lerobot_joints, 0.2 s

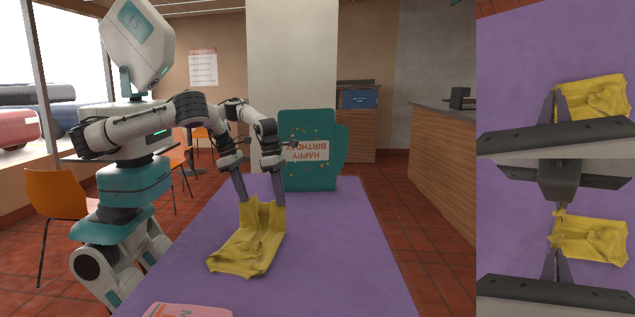R joints 106 2 -108 101 -95 76 -69, 428 37 118, 31 -5 -95, -19 -98 -1, 5. L joints 96 13 -101 76 -88 72 52, 560 14 117, 17 -11 -98, -19 -98 8, 7. Torso joints 297. Base. Camera 643 -1042 529, -20 95 -23, 98 20 -4
{"right_j1.pos": 105.8, "right_j2.pos": 2.1, "right_j3.pos": -108.2, "right_j4.pos": 101.2, "right_j5.pos": -95.4, "right_j6.pos": 75.6, "right_j7.pos": -69.3, "right_grip.pos": 4, "left_j1.pos": 95.8, "left_j2.pos": 13.4, "left_j3.pos": -101.1, "left_j4.pos": 75.8, "left_j5.pos": -88.1, "left_j6.pos": 71.5, "left_j7.pos": 51.8, "left_grip.pos": 5, "t1.pos": 297.4, "forward.pos": 0.0, "left.pos": 0.0, "turn_left.pos": 0.0}

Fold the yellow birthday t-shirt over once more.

{"right_j1.pos": 107.5, "right_j2.pos": 6.3, "right_j3.pos": -107.7, "right_j4.pos": 105.5, "right_j5.pos": -94.4, "right_j6.pos": 76.4, "right_j7.pos": -69.9, "right_grip.pos": 0, "left_j1.pos": 96.3, "left_j2.pos": 11.1, "left_j3.pos": -99.8, "left_j4.pos": 74.7, "left_j5.pos": -87.1, "left_j6.pos": 71.9, "left_j7.pos": 53.1, "left_grip.pos": 5, "t1.pos": 297.4, "forward.pos": 0.1, "left.pos": 0.0, "turn_left.pos": 0.0}
